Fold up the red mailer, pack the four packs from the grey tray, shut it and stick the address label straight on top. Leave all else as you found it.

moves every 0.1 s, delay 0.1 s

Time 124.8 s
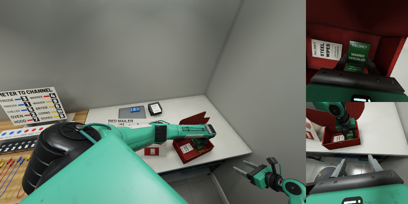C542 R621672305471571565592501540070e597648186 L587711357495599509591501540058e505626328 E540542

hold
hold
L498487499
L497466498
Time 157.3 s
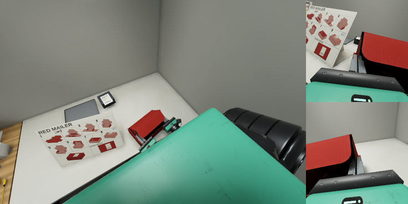C552 R513682355433507574574504567002e615633266 L472683318428508569569498572002e449655216 E468553

hold
R500500498 L499499498
L499499499501499501516
hold
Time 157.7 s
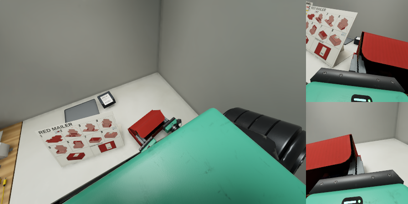C552 R513682356433507574574504567002e615633266 L473683318428508569569497573002e449655216 E468553

L502499498
L511499489
L520498479
L524496475e511501490
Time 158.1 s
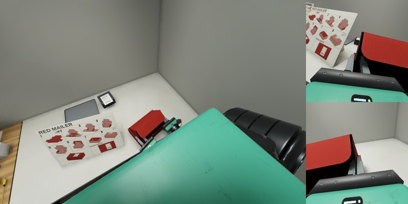C552 R513682356433507574575504567002e615633265 L476683315427508568568497573018e453655214 E468553

L522495475499501499496e508501489
L509494479495504495500
L495491481491507491496
L489488482490508489500
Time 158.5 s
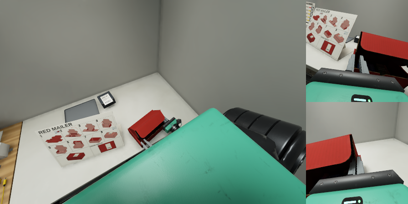C552 R513682356433507574574504567002e614633266 L482680306431515571571498570010e449656206 E468553

L489488483490509489500
L491486489490509489500
L492484496490507488500
L494482504490506486500e487500497
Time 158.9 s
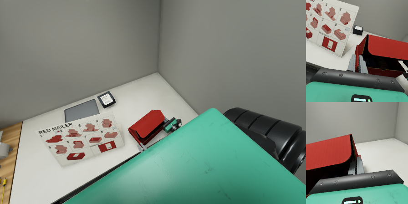C552 R513682356434507574575504566002e615633266 L478675301445538575579495561010e440656196 E468553

L494480511491506486497e491500506
L494479515491505486500e496500510
L495479515491504485495e500500514
L496478515491504485500
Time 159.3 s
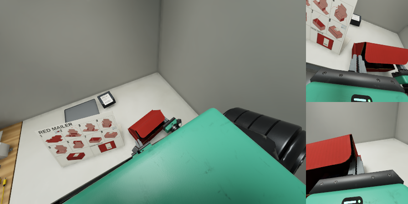C552 R513682356433507574575503567002e615633266 L476666306461559571582486556000e438656200 E468553

L496478516491505486500
L498481518491505486500
L500486519491504486500e504498527
L501491512495503491500e494497523
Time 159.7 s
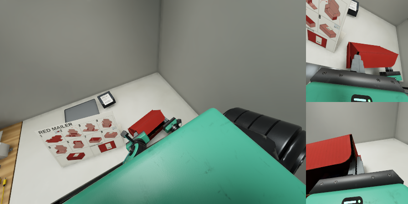C552 R513682356433507574575503567002e615633266 L475658314481574564581475553000e439656210 E468553

L501496503498501497500e483497517
Le479497514
L502501507498501496500e486496517
L507503522495502490500e500496524
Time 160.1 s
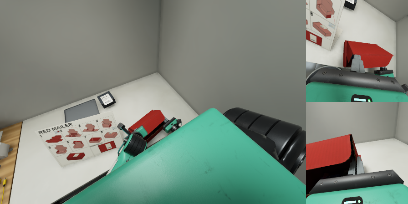C552 R513682356433507574575503567002e615633266 L475656316486578561580472553000e433654217 E468553

L513507535493503486500
L517512541492503485500
L518515544492502485500
L519516544493502485500
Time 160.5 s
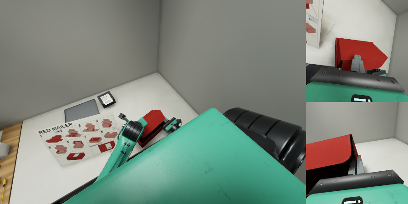C552 R513682356433507574575503567002e615633265 L481661332505585552575462554000e439652231 E468553

L518516534495502488500
L517516516497502492500
L513513502498501495500
hold
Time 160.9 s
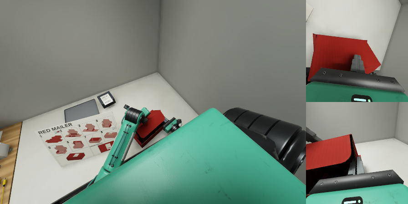C552 R513682355433507574574503567002e615633265 L489668344520587546570455555000e445650237 E468553

hold
hold
R500498499500500499516 L502502497
R501497497 L503503496
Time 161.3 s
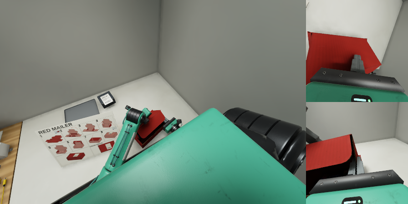C552 R513682355433507574574504567004e616633266 L489669344521587546570454555000e445650237 E468553

R509499487 L503503495
R518501477 L502503495
R522501473 L501502496
R523499474500500500492 L501501497
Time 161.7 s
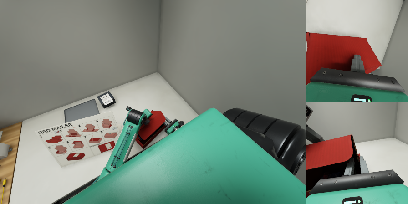C552 R519682349433508574574503567018e621628261 L491670343521587546570454555000e446650236 E468553

R526498475499498497500 L501501497
R528496476497496493492 L501502497
R520491475493497490500 L502504496e498500499
R508486474490499489500 L503505495
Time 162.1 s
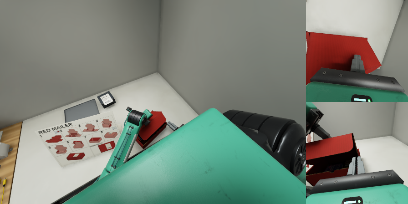C552 R529681340432513572572501569005e629619259 L491671343521587546570454555000e446650235 E468553

R496483476490500490500 L503505494
R489481480491500491495 L503505494
R484481483491499491500 L502504495
R482481485490499491500e435521430
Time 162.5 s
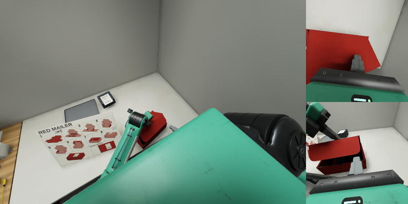C552 R528674330435536567572500570000e618618226 L492673341521587546570454555000e446651234 E468553

R479484488490500490500e431522448 L500501498
R477490492489500489500e431525467 L500501499
R475494495489500489500e435527483
R475497496489500490500e442526495
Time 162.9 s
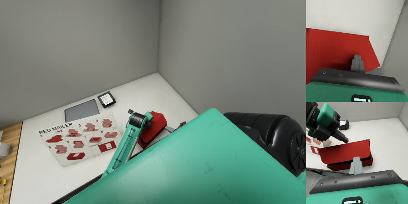C552 R520668326442556559571500570000e589628210 L493674341521587546570454555000e446651234 E468553

R479499498491500491500e455521502
R487500499494500495500
R495500499497500498500
R499499498
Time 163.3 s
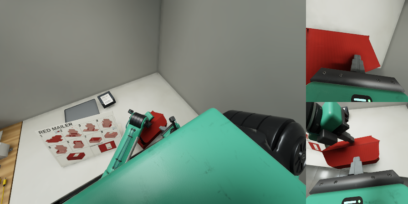C552 R512668325449568552572501570000e576634211 L493674341521587545570454555000e447651234 E468553

hold
hold
hold
hold
R499508502 L501501498500499500500
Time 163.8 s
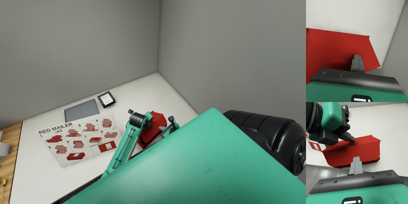C552 R512668325449568552572501570000e576634211 L493674341521587545570454555000e446651234 E468553

R496517505502499501500 L502503497
R492521508506498505500 L503503497500499500500
R490522509509499509500 L502502498
R492519508511500511500 L502502498
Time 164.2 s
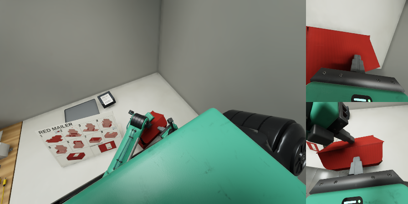C552 R509677329443560556570500571000e580635215 L494675340520587546569455556000e447651233 E468553

R494513505511500511500 L502502497
R496509503509500509500 L502502497
R496507503506500507500 L502503497
R498507501505500505500 L504505495
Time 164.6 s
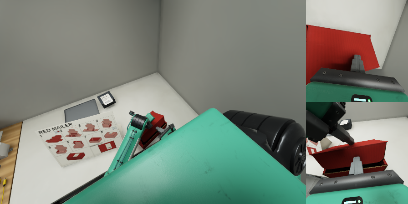C552 R507681331436544563570500571000e592635221 L494676340520587546569455556000e447652232 E468553

R500509499504500503500 L505508494
R502510497503500502500 L505510494
R502509496502500502500 L505510494
R503507495 L505510494
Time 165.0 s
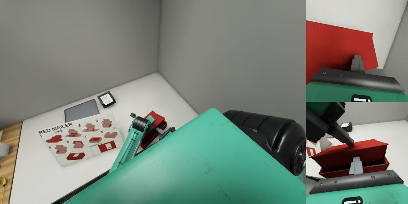C552 R507686330435539565571500571000e599634227 L496680338520587546569455556000e448652230 E468553

R503505496499500499500 L504509494
R502502497 L503507495
R501499497 L502504496
R503496495 L501503497
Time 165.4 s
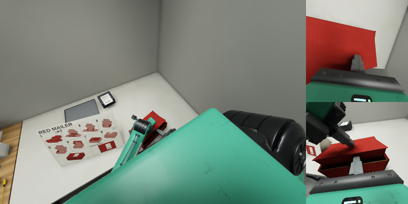C552 R509687329435540565571500571000e601633227 L497683337520587546569455556000e449653228 E468553

R508493490 L502504497
R515490483 L502506497
R519488479 L502508496
R512491486 L502510496
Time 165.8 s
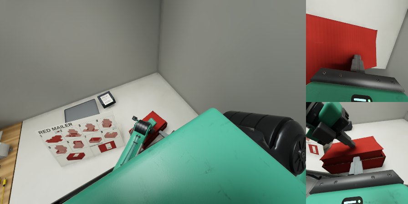C552 R514684324435540565571500571000e605628225 L498686336520587546569454556000e449653228 E468553

R504497495 L502512497
L501513498
R499499499 L500512498
L500510498
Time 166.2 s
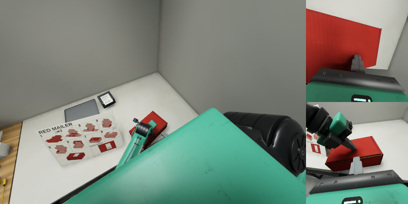C552 R516683322435540565571500571000e609624223 L498691336520587546569454556000e450653227 E468553

L500507499e497500501
L500505499
hold
hold
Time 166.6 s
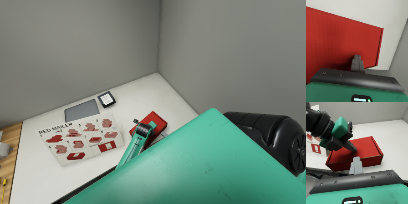C552 R516683322435540565571500571000e609624223 L498693336520586546569454556000e449653227 E468553

hold
hold
R500500500
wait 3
L497481496
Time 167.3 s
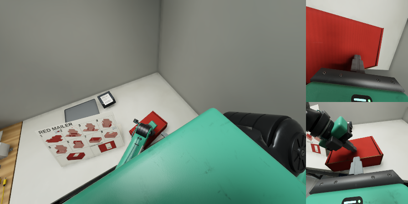C552 R516683322435540565571500571000e609625224 L498693336520586546569454556000e449653227 E468553

L492460492500500500510
L483451485501499501509
R496498500501499499510 L475456477501499501513e483502488
R481489509505496495506 L472459473e479502486
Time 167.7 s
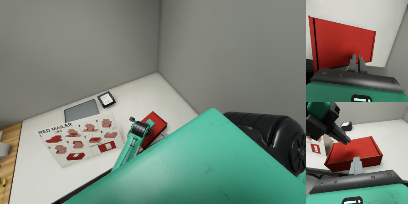C552 R515683322435540565570500571010e608625223 L492675329519586547569455556011e444654223 E468553

R466480519510492491500e464525499 L470460473501500501509
R460481525512490489503 L469460473
R461487525511489488507 L470460473500499501506
R463492526511490488500 L472460473
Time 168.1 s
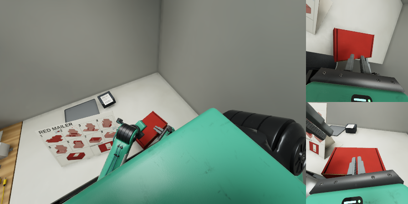C552 R500676332432540562558478578008e594637227 L480658318518586547569455556026e437655218 E468553

R464495527512490489504 L474462475501500501500
R464497526512490489500 L483476484
R464498526511489488500e477522538 L493491493
R464497527511490488500
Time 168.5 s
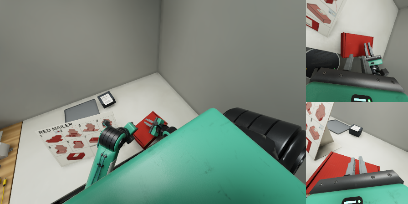C552 R484675344430541558540455580012e583648242 L473648311517586548570455556026e433655216 E468553

R464496526512490489505
R464497525512490489500
R463497525511489488503
R462496524511489488500
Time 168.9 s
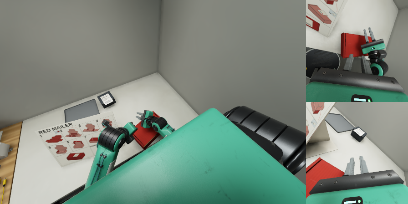C552 R467674356428544554518436575020e574654262 L473648311517586548570455556026e433655215 E468553

R461496524511490489503e474506545
R459495523512490489500e471503544
R458495522512490489503e472500545
R458494522511490488500e470496546
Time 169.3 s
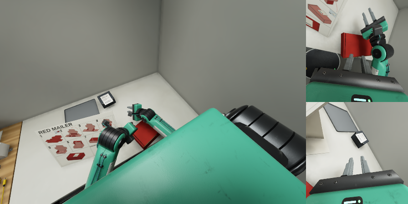C552 R449672366428546551495423563026e562655281 L473648311517586548570455556026e433654215 E468553

R457494521511490488503e468493545
R455493520511489489500e466490545
R453494520511489489503
R453493520512490489500
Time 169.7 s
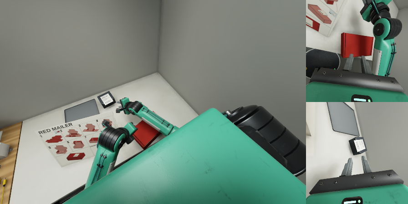C552 R432670375428550548475416549032e551653295 L473648311517586548570455556026e434654215 E468553

R456493518511491489500
R473495510506494493500
hold
hold
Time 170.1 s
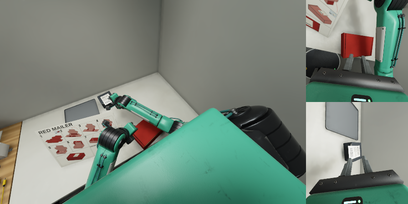C552 R417668381429553547459415534032e538646310 L473648310517586548570455556026e434654215 E468553

hold
hold
hold
L499500501
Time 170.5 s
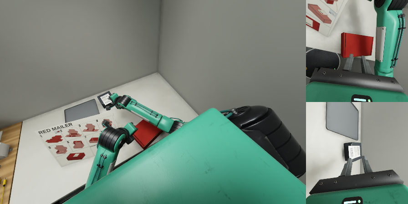C552 R417668381429553547460415535032e537646310 L473648311517586548570455556026e434655215 E468553

hold
hold
hold
R500501499 L500501499
R500508499e497509499 L500508499e497508502
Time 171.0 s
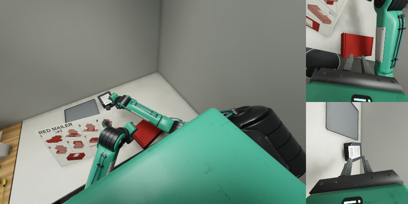C552 R417669381429553547460415535032e537646310 L473648311517586548570455556026e434654215 E468553

R500516499e498518499 L500517499e497517503
R500521499e499522501 L500521499e499522502
R500519499501500500500e499520502 L500520499e500521501
R501516499e499518501 L501516499e500519502
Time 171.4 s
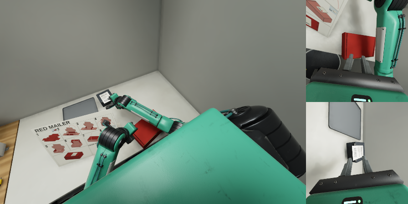C552 R417669381429553547460415534032e537646310 L473648311517586548570455556026e433654215 E468553

R501508499e499511501 L501508499e500511503
hold
hold
hold
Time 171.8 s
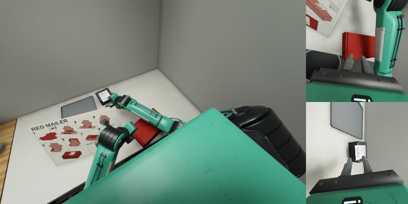C552 R417668381429553547460415534032e537646310 L473648311517586548570455556026e433654216 E468553

hold
R496509505504500506500 L500500499
R492518512509501512500
R491521515511501514500
R491520515510501514500
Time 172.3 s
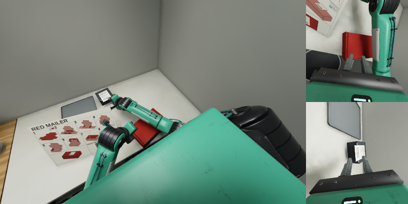C552 R414673384424540551470409527032e535647307 L473648311517586548570455556026e433654216 E468553

R488517517509501513500
R483513518508501511500
R480508516506500507500
R482503513503500504500
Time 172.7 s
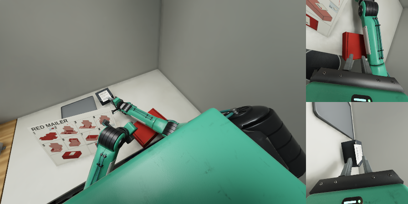C552 R408681392419520556487402516032e523642310 L473648311517586548570455556026e433654216 E468553

R489500508
R495499503
R499499501
hold
